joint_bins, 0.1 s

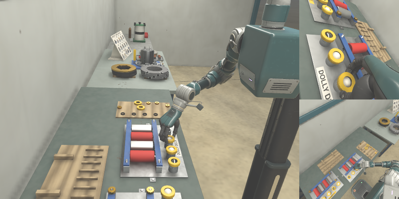R joints -10 49 -30 125 32 -51 4, 337 -122 61, -2 0 -100, 75 66 -1, 43, tips 15 18 124, 24 76 125, 6 76 125, -10 43 55, -22 42 51. Torso joints 872. Base. Camera 495 815 693, -5 -91 -42, -100 3 5

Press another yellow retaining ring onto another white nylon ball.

128 128 128 128 128 128 128 74 128 132 126 127 126 127 128 126 128 128 128 128 128 128 128 128 128 128 128
